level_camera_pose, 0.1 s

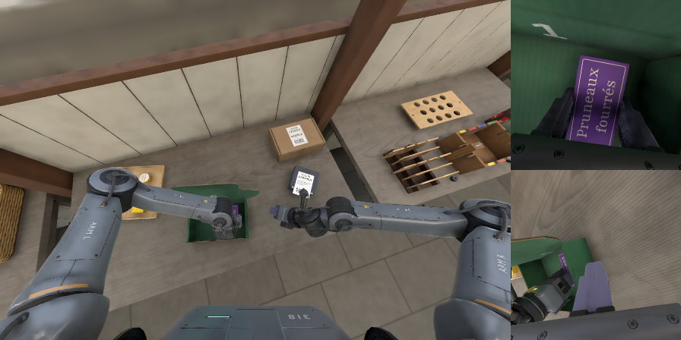R 72 702 96, -49 83 27, 84 54 -11, 0. L -106 819 80, -2 97 26, 100 0 7, 55. Base. Head 0 69. Camera 842, 0 93 36, 100 0 0
R518675274451583527584554489000 L473705270498597526600500507055 B500500500 E500500

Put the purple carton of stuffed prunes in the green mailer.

L476704270498596526600500507051
